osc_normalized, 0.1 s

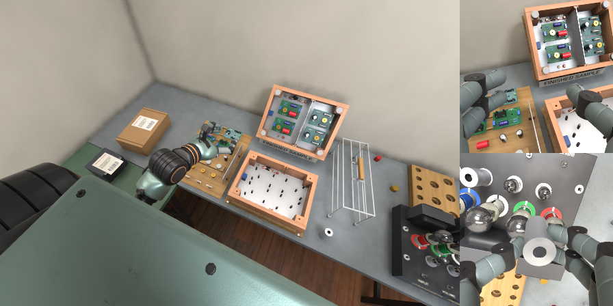R 500 -571 1038, 0 0 -100, -27 96 0, 18, tips 0 -17 144, 12 18 146, -12 17 146. L 472 218 1121, 90 -20 -38, -25 -96 -10, 59, tips 0 39 146, 12 -37 147, -12 -37 147. Base. Camera 118 30 1608, 50 24 -83, 43 -90 0

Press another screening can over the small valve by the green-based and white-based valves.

[-0.032, -0.052, -0.016, 0.000, -0.001, 0.028, 0.96, 0.000, 0.000, 0.000, 0.000, 0.000, 0.000, 0.000, 0.000, 0.000, -0.002, 0.001, 0.001, 0.000, 0.000, 0.000, 0.06, 0.000, 0.000, 0.000, 0.000, 0.000, 0.000, 0.000, 0.000, 0.000, 0.000, 0.000, 0.000]
